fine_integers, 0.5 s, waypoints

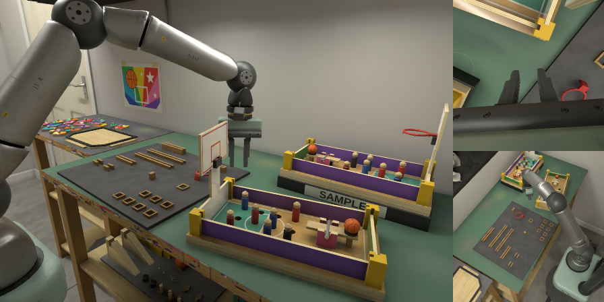R 546 -230 943, -5 -3 -100, -61 80 1, 26. Base. Camera -37 -621 1221, 76 56 -33, 60 -80 1
54586,-22989,94348,9869,-29214,148,2585,0,0,0

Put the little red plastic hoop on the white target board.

56402,-9629,91884,2205,-30464,-187,2585,1,-8,-1
